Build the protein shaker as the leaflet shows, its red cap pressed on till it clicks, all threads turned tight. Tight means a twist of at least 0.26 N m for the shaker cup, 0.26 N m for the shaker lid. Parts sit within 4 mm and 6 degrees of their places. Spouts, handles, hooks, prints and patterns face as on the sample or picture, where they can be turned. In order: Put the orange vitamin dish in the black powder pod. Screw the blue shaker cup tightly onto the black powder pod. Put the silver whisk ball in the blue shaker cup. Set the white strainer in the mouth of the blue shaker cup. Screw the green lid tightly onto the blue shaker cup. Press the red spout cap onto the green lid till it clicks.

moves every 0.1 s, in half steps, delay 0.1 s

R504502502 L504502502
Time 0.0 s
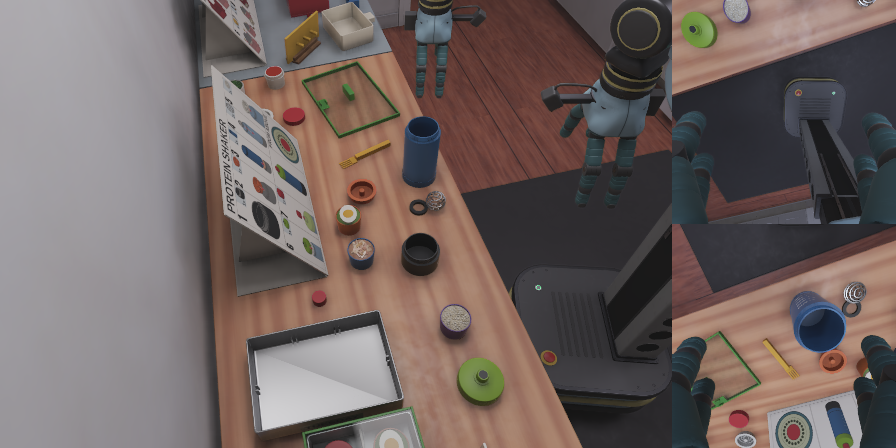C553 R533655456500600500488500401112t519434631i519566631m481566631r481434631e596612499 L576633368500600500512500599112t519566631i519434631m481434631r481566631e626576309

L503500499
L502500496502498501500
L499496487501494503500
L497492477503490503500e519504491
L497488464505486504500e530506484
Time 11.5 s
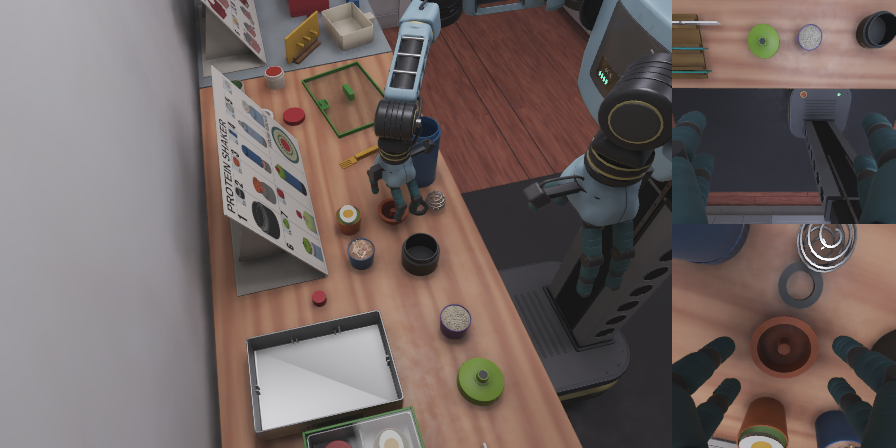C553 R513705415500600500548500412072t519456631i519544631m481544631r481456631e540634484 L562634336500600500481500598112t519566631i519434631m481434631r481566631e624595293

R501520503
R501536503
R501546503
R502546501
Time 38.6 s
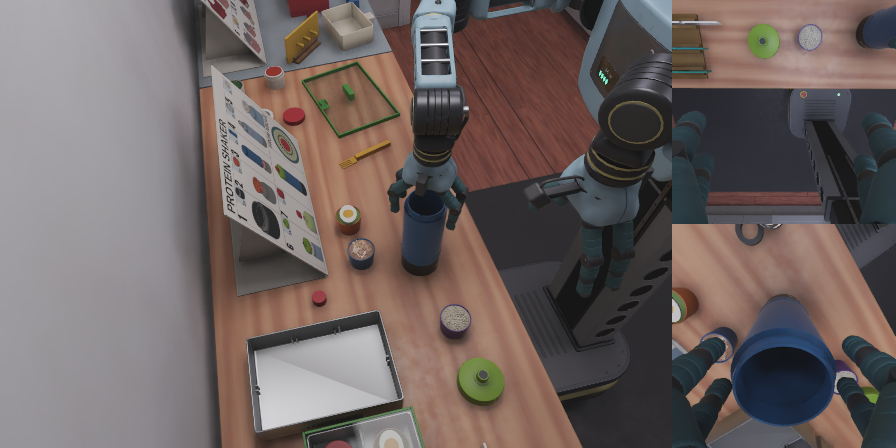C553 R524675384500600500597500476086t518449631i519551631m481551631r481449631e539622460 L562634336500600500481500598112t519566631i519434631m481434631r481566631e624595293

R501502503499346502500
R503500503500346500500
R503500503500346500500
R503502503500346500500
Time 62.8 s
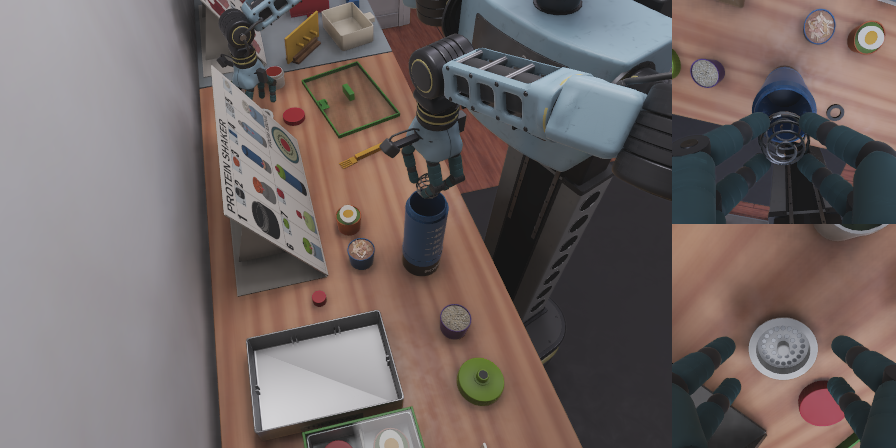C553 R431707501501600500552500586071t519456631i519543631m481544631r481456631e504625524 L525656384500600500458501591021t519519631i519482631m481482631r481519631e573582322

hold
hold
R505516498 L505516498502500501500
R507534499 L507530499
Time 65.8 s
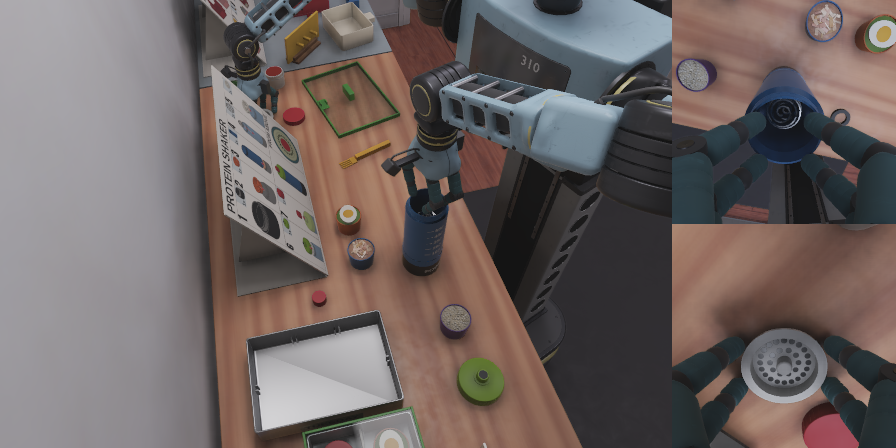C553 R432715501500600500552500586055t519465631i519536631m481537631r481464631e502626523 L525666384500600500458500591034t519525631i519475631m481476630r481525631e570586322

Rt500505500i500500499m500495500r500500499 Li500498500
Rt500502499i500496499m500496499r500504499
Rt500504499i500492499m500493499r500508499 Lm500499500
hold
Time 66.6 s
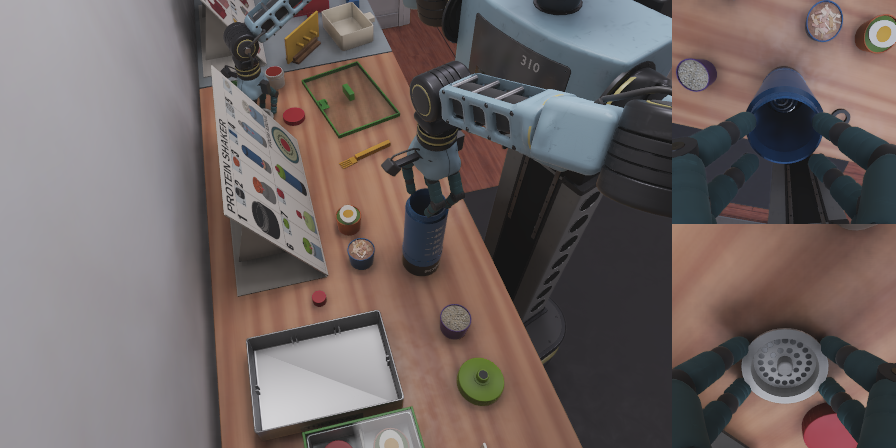C553 R431714501500600500552500586051t519467631i519534631m481535631r481466631e502626523 L525666384500600500458500591043t519530631i519471631m481471631r481529631e570585322

R505410498 L517446453t500514500
R510386496 L527464418500498500500e547506465
R520370489 L536490387500496500500e563520452
R536364476 L540518367500494500500
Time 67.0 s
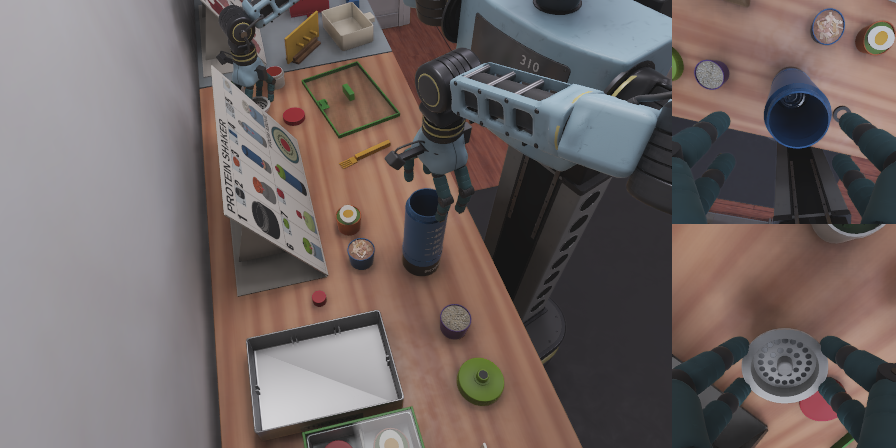C553 R432700500499600500552500586051t519467631i519534631m481535631r481465631e507624527 L527658376500600501457499590083t519549631i519451631m481451631r481549631e581586315

R554368464 L543536360
R573384448 L544548356498494499500
R591402436 L544554358
R605424424 L544562358496494498500e564554470
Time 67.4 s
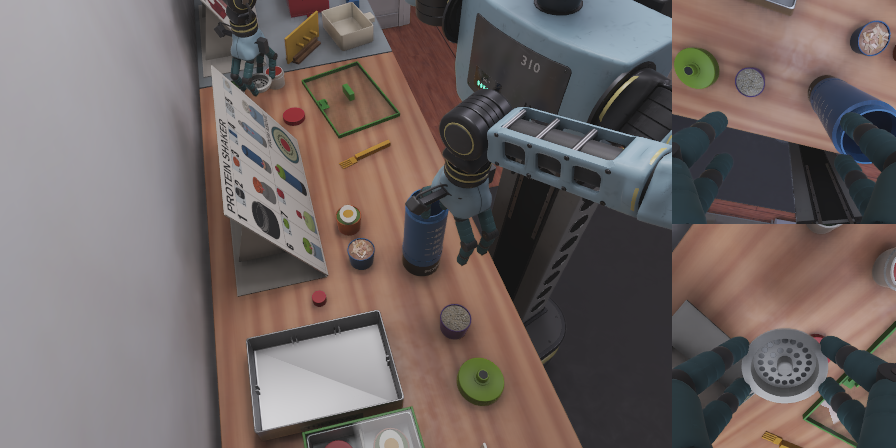C553 R439680495499600500552500586051t519467631i519534631m481535631r481465631e513622530 L533662355499600502455498589083t519550631i519450631m481450631r481550631e599596305

R614442417 L543568360496494498500e557558476
R623458412e507506503 L541576363496494498500e551564480
R626470409e502506501 L540586372498494499500e541566485
R625476407e493506497 L537602385498494499500e524564488
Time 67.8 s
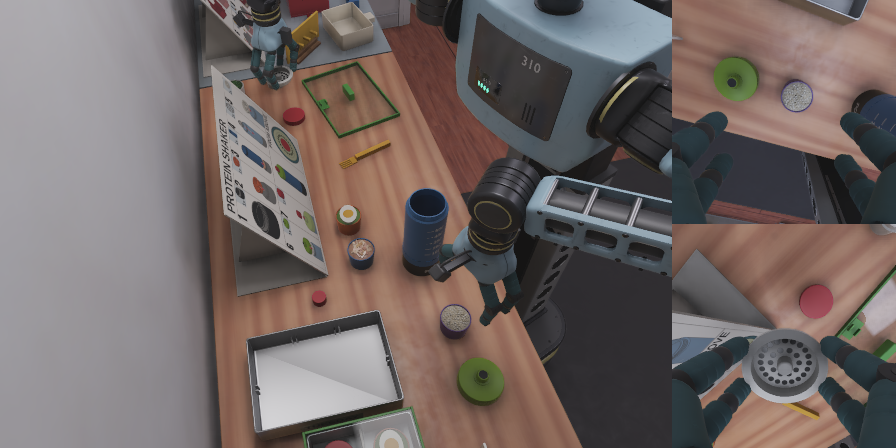C553 R456670482498600501552500586051t519467631i519534631m481535631r481465631e518623532 L538672335500600501452498588083t519550631i519450631m481450631r481550631e614608301

R620478403 L534614403496494498500e508552490
R599478387 L525620430496496500500e482542492
R573478372 L518618458496496500500e463530491
R556478359 L509604478
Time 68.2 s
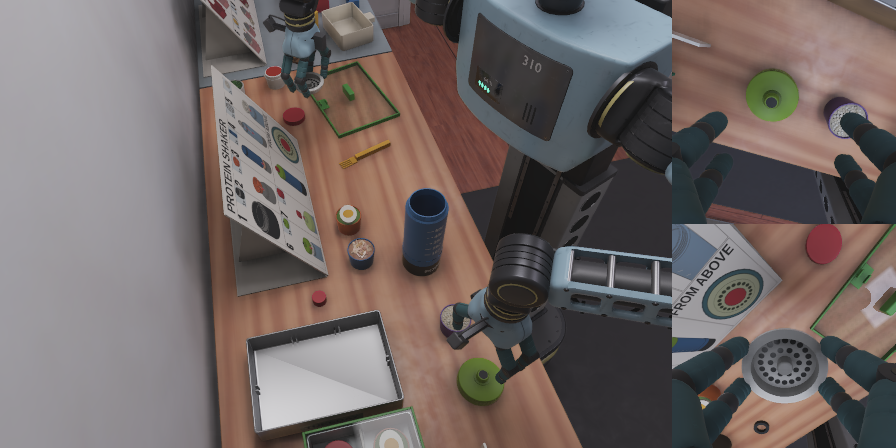C553 R472667469498600501552500586051t519467631i519534631m481535631r481465631e517623532 L542686322500600501450499587083t519550631i519450631m481450631r481550631e619616300

R552480355 L506584490
R562482355 L506554496
R574482358
R588482366 L508512497
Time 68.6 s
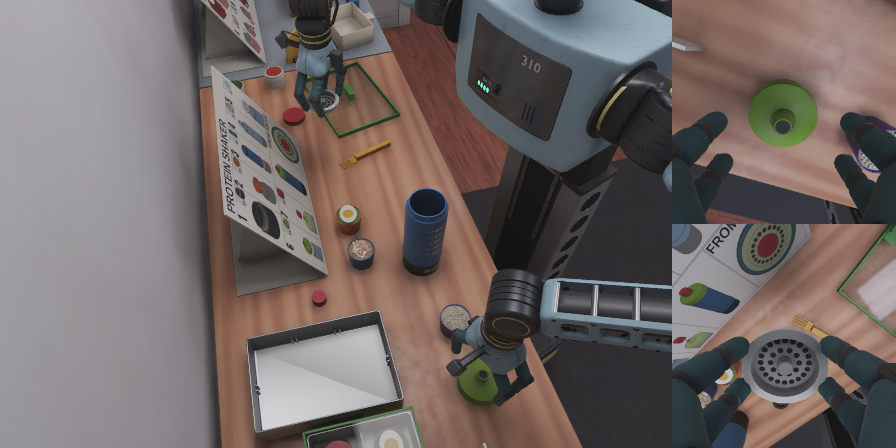C553 R481663446499600501552499586051t519467631i519534631m481535631r481465631e495620516 L542701319500600500449500586083t519550631i519450631m481450631r481550631e616620300

R600482373
R612482382e427474379
R619482389
R621480396
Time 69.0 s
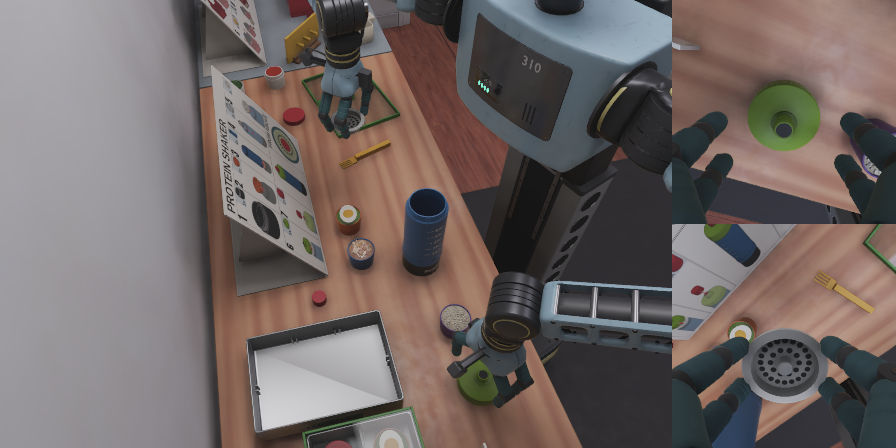C553 R495660427499600501552500586051t519467631i519534631m481535631r481465631e481616496 L543701319500600500449500586083t519550631i519450631m481450631r481550631e617620300

R620478398
R605480388
R591482375
R577486365
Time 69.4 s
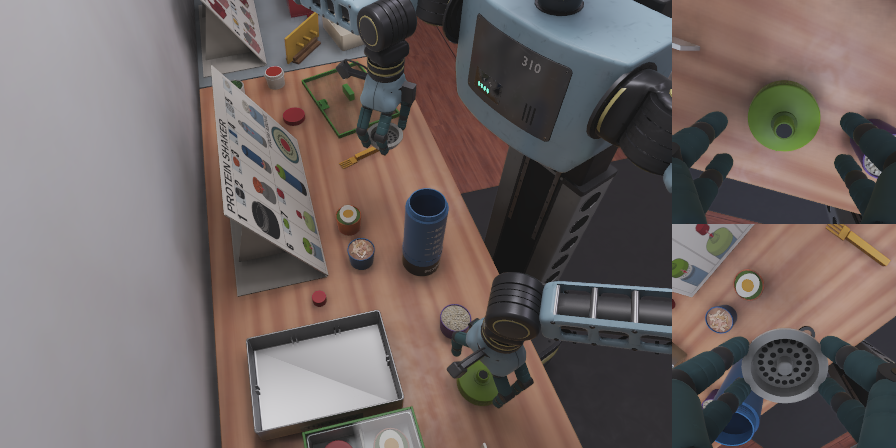C553 R511657411499600501552500586051t519467631i519534631m481535631r481465631e476610470 L543701319500600500449500586083t519550631i519450631m481450631r481550631e617620300

R569490364
R562500376
R553510394 L504502500
R540526425
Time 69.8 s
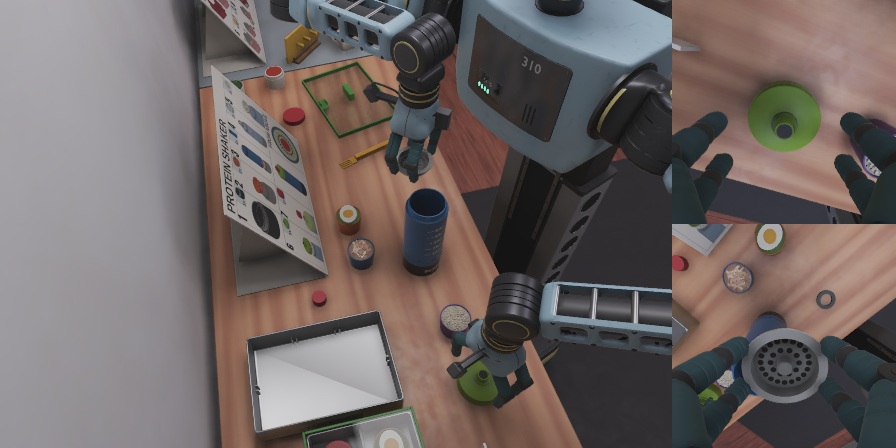C553 R520655394499600501552499586051t519467631i519534631m481535631r481465631e479607452 L543701319500600500449500586083t519550631i519450631m481450631r481550631e616620300

R525536454
R514532476
hold
hold
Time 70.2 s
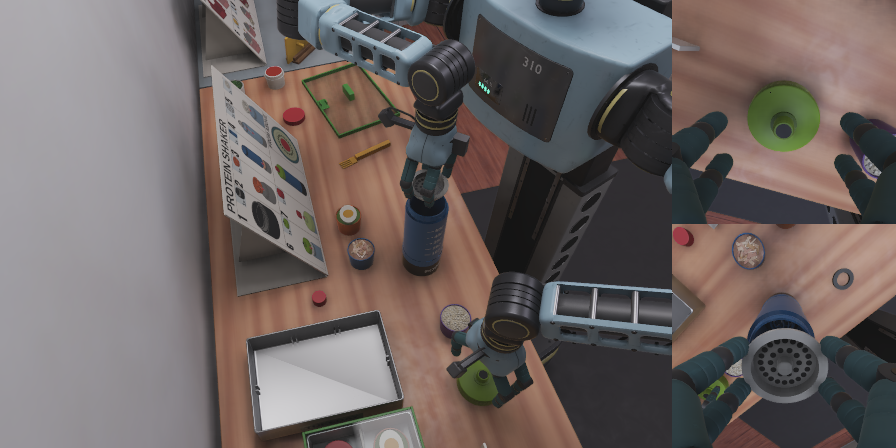C553 R524660384500600501552500586051t519467631i519534631m481535631r481465631e482609442 L542701319500600500449500586083t519550631i519450631m481450631r481550631e616620300

L506502496500498500500
hold
hold
L505502498
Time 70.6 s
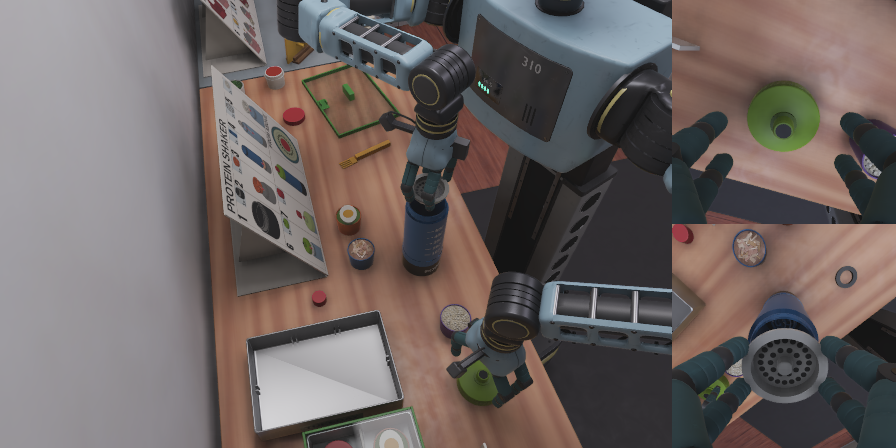C553 R524660384500600500552500586051t519467631i519534631m481535631r481465631e482609442 L543701319500600500448500586083t519550631i519450631m481450631r481550631e616620300

hold
R505502498
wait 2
R506514496499500502500 L505518498
R506526496 L504536500e457510493
R504536495e490514520 L504554500
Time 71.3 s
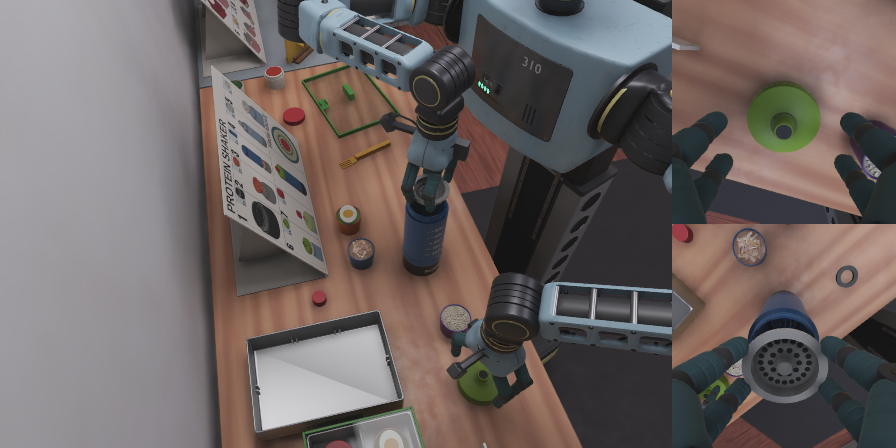C553 R525662384500600500552500586051t519467631i519534631m481535631r481465631e482610442 L543703319500600500448500585083t519550631i519450631m481450631r481550631e616621300

R504538495 L506562500
R503536497 L506560500
R505530498 L507552499
R504520500 L505534498
